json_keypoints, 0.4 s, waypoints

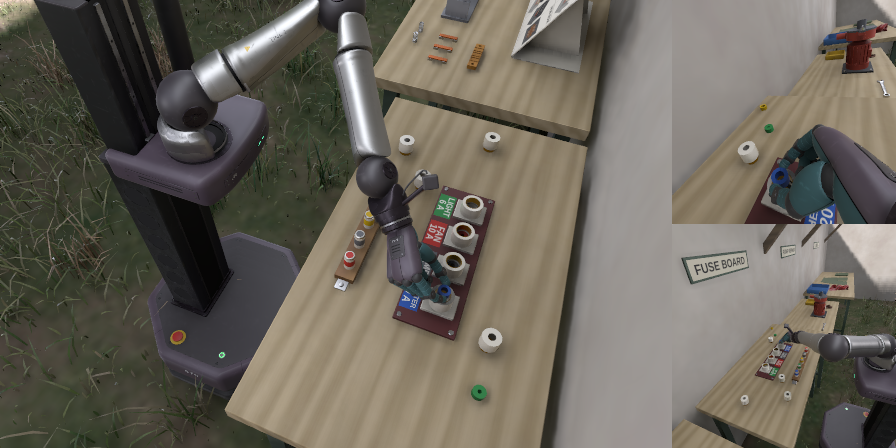R 631 -119 63, 74 5 -68, 7 -100 1, 10, tips 16 29 124, 15 65 125, 6 43 69, -10 41 61, -22 40 55. Base. Camera 618 -614 848, -23 57 -79, 93 37 0
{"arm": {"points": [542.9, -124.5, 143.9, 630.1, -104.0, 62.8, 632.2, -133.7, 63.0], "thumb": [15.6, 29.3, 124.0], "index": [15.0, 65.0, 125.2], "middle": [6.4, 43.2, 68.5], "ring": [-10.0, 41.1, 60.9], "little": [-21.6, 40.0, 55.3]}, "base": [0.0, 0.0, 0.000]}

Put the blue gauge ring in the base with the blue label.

{"arm": {"points": [543.5, -123.2, 140.8, 630.7, -108.1, 59.2, 631.9, -128.1, 59.2], "thumb": [15.7, 32.9, 123.2], "index": [15.6, 61.6, 124.0], "middle": [6.3, 43.4, 69.1], "ring": [-10.1, 40.8, 61.5], "little": [-21.3, 40.0, 55.3]}, "base": [0.7, 0.5, 0.000]}
